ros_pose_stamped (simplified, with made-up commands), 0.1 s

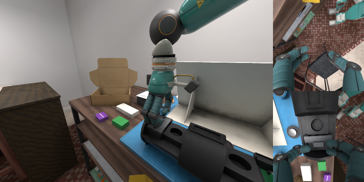R 425 -124 910, -1 -2 -100, -64 77 -1, 35, tips 0 -27 129, 12 26 130, -12 26 130. L 359 260 985, 0 0 -100, -99 15 0, 53, tips 0 36 146, 12 -35 146, -12 -34 147. Base. Head -9 19. Camera 200 -15 1082, 93 -15 -32, -16 -99 0
right_pose: {position: {x: 0.4251, y: -0.1245, z: 0.9097}, orientation: {x: 0.340, y: -0.940, z: 0.009, w: 0.011}}
right_gripper: {position: 0.0355}
right_thumb: {thumb_x: 0.0000, thumb_y: -0.0269, thumb_z: 0.1292}
right_index: {index_x: 0.0115, index_y: 0.0256, index_z: 0.1302}
right_middle: {middle_x: -0.0115, middle_y: 0.0257, middle_z: 0.1303}
left_pose: {position: {x: 0.3592, y: 0.2599, z: 0.9846}, orientation: {x: 0.650, y: -0.760, z: -0.002, w: 0.001}}
left_gripper: {position: 0.0530}
left_thumb: {thumb_x: 0.0000, thumb_y: 0.0356, thumb_z: 0.1455}
left_index: {index_x: 0.0115, index_y: -0.0346, index_z: 0.1463}
left_middle: {middle_x: -0.0115, middle_y: -0.0344, middle_z: 0.1468}
base: {forward: 0.0000, left: 0.0000, turn_left: 0.000}
head: {pan: -0.164, tilt: 0.329}

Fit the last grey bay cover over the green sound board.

right_pose: {position: {x: 0.4252, y: -0.1235, z: 0.9347}, orientation: {x: 0.340, y: -0.940, z: 0.009, w: 0.011}}
right_gripper: {position: 0.0346}
right_thumb: {thumb_x: 0.0000, thumb_y: -0.0263, thumb_z: 0.1294}
right_index: {index_x: 0.0115, index_y: 0.0251, index_z: 0.1303}
right_middle: {middle_x: -0.0115, middle_y: 0.0252, middle_z: 0.1303}
left_pose: {position: {x: 0.3591, y: 0.2599, z: 0.9846}, orientation: {x: 0.650, y: -0.760, z: -0.002, w: 0.001}}
left_gripper: {position: 0.0533}
left_thumb: {thumb_x: 0.0000, thumb_y: 0.0353, thumb_z: 0.1456}
left_index: {index_x: 0.0115, index_y: -0.0340, index_z: 0.1464}
left_middle: {middle_x: -0.0115, middle_y: -0.0343, middle_z: 0.1468}
base: {forward: 0.0001, left: 0.0001, turn_left: 0.000}
